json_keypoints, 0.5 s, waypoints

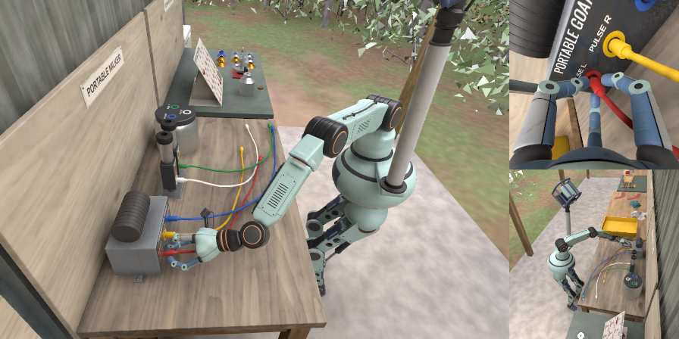R 566 606 888, 92 20 -35, -34 -9 -94, 23, tips 0 -16 144, 19 10 146, -17 12 145. Base. Camera 291 1057 1607, 10 -77 -63, -98 -20 8
{"arm": {"points": [456.3, 582.1, 930.5, 573.5, 607.6, 908.6, 558.8, 603.7, 868.2], "thumb": [0.0, -15.9, 143.8], "index": [19.1, 9.9, 145.9], "middle": [-17.4, 12.2, 145.2]}, "base": [0.0, 0.0, 0.000]}

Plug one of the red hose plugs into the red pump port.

{"arm": {"points": [446.7, 574.8, 898.8, 564.9, 606.6, 904.7, 557.7, 604.0, 855.8], "thumb": [0.0, -23.1, 146.4], "index": [20.1, 11.1, 147.0], "middle": [-19.8, 11.3, 146.2]}}
